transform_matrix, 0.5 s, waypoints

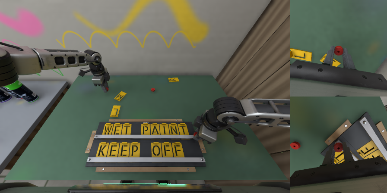R 268 -237 47, 0 0 -100, -86 50 0, 24. L 553 248 55, 0 1 -100, 100 -2 0, 24. Base. Head 0 50. Camera 117 0 492, 65 0 -76, 0 -100 0
right matrix: -0.504 -0.863 0.002 0.268 -0.863 0.504 -0.002 -0.237 0.001 -0.003 -1.000 0.047; gripper: 0.024
left matrix: 0.021 1.000 0.005 0.553 1.000 -0.021 0.006 0.248 0.006 0.005 -1.000 0.055; gripper: 0.024
base: 0.000 0.000 0.000
head: -0.001 0.868

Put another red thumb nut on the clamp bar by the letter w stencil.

right matrix: -0.505 -0.863 0.003 0.268 -0.863 0.505 -0.003 -0.237 0.001 -0.004 -1.000 0.047; gripper: 0.000
left matrix: 0.372 0.928 0.001 0.353 0.928 -0.372 0.002 0.236 0.003 0.000 -1.000 0.067; gripper: 0.000
